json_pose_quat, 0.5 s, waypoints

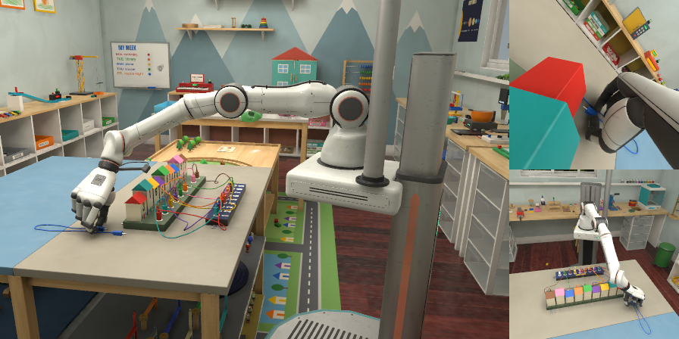R 740 394 760, 20 6 -98, -31 95 0, 0, tips 24 56 153, 25 85 155, 9 62 96, -14 57 86, -30 57 77. Base. Camera -274 1303 1338, 43 -86 -28, -89 -45 2
{"arm": {"position": [0.740, 0.394, 0.760], "rotation": [0.102, -0.155, 0.982, 0.016], "gripper": 0.000, "thumb": [0.024, 0.056, 0.153], "index": [0.025, 0.085, 0.155], "middle": [0.009, 0.062, 0.096], "ring": [-0.014, 0.057, 0.086], "little": [-0.030, 0.057, 0.077]}, "base": [0.000, 0.000, 0.000]}

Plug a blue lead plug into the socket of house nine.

{"arm": {"position": [0.719, 0.397, 0.781], "rotation": [0.108, -0.141, 0.981, -0.075], "thumb": [0.025, 0.064, 0.149], "index": [0.026, 0.076, 0.152], "middle": [0.009, 0.064, 0.090], "ring": [-0.015, 0.059, 0.081], "little": [-0.030, 0.059, 0.073]}}
